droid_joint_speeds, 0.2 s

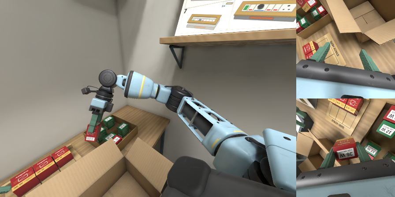R joints 118 41 -74 84 114 -86 -2, 561 -161 184, -6 52 -85, 72 -57 -40, 54. L joints 115 48 -81 102 -56 66 -81, 487 100 150, -14 -71 -69, -80 49 -34, 84. Torso joints 388. Base. Camera 181 -69 473, 59 -68 -44, -75 -66 0

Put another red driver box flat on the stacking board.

[-0.07, -0.31, 0.12, -0.35, 0.34, -0.03, -0.59, 0.59, -0.08, -0.37, 0.26, -0.64, 0.40, 0.39, -0.74, 0.24, -0.003, 0.000, 0.000, 0.00]
